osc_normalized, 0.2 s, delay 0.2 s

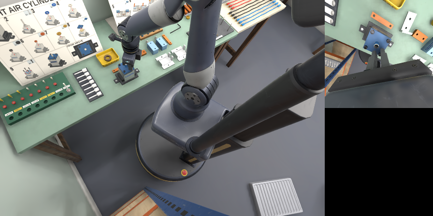R 387 -10 898, 1 0 -100, 38 -93 0, 13. Base. Camera 75 399 1608, 10 -40 -91, -85 -51 13

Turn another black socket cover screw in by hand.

[0.066, -0.006, -0.001, 0.000, 0.000, 0.000, 0.79, 0.000, 0.001, 0.001]
